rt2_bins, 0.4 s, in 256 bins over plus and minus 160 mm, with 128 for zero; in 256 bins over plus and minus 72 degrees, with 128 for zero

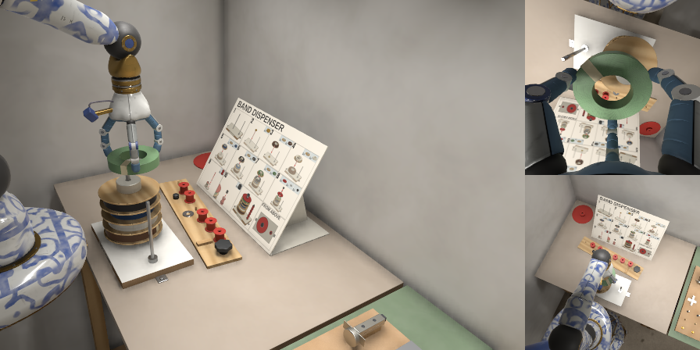R 364 35 247, 0 -1 -100, 27 96 -1, 107, tips 0 -62 147, 54 31 147, -51 29 147. Base. Camera 100 -883 676, 50 74 -46, 84 -54 4

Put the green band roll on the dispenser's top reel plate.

0 121 150 109 128 128 128 90 128 128 128 128 128 128 128 128 128 128 128 128
